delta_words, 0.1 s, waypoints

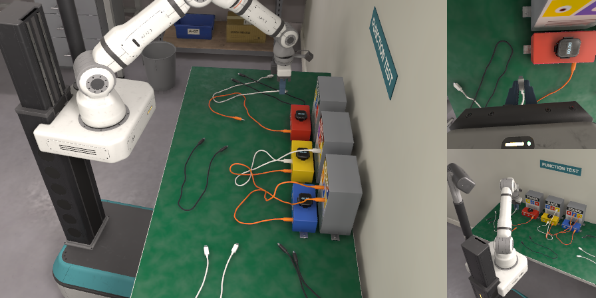R 213 993 1398, 3 100 0, -4 0 -100, 11. Base. Camera 1090, 0 68 73, 100 0 0

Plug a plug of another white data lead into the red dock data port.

R left 16 down 25 near 69 ccw 2 close 11 B500500500
